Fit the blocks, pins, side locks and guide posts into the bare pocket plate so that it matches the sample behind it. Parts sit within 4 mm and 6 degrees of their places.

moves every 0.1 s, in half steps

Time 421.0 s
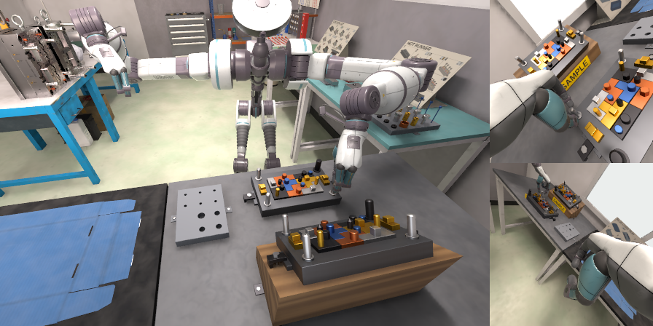C540 R388583450500600500556500417010t524537633i526580636m509554593e346592558 L570623372499600496522504597010t521463654i523419655m508446588e667575473

Lm500500505
L500496500m500500503
L500488500m500499503
L500476500
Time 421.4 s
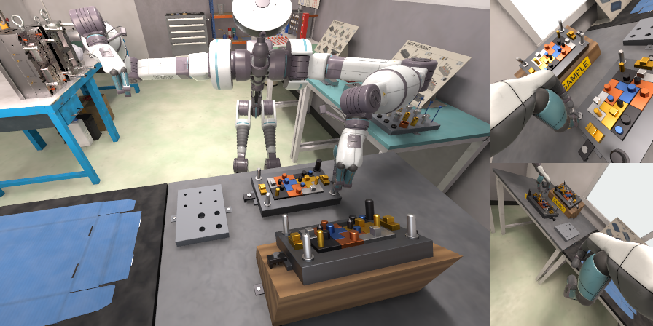C540 R388583450500600500556500417010t524537633i526580636m509554593e346592558 L570622372499600496522504597010t521464654i523420655m508446592e667575473

L503464503500502500500
L509452509e506478511
L520442516500504500500e513478521
L532434525500506500500e520482533
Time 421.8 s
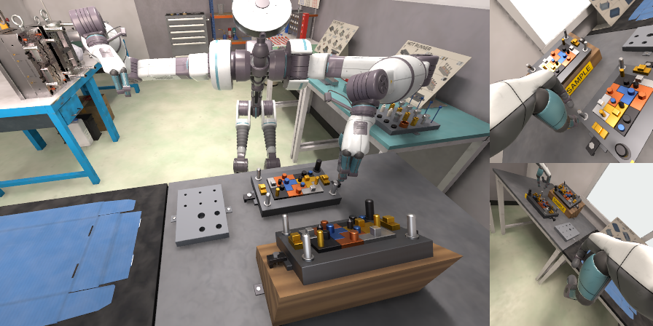C540 R388583450500600500556500417010t524537633i526580636m509554593e346593557 L573611374499600496525504597010t521464654i523420655m508445593e669571475

L545430533502508499500e525482542
L554426541502510499500e530482553
L560426545502512499500
L565430550502512499500
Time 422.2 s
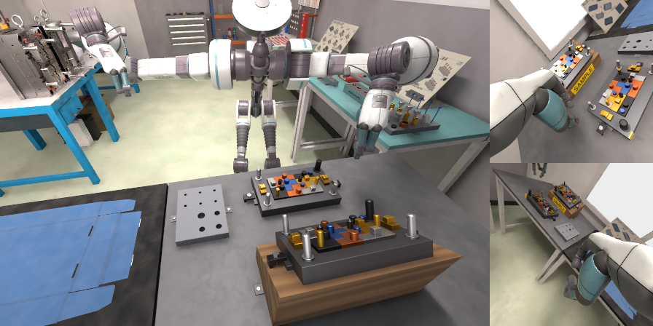C540 R388582450500600500556500417010t524537633i526580636m509554593e346592558 L585596383499600496532504595010t521464654i523420655m508445593e675568486

L568434553503512501500
L571440554503512501500
L573446556502514499500
L577454559504514499500
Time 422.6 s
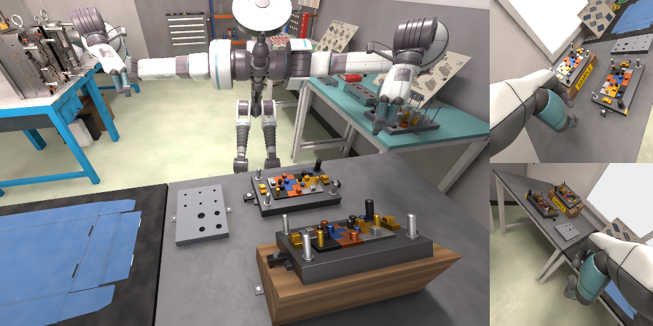C540 R388583450500600500556500417010t524537633i526580636m509554593e346592558 L600584395499600496541504591010t521464654i523420655m508445593e682569499

L580464562504516499500
L582476563504516499500
L582486563504514499500
L577498559504514499500
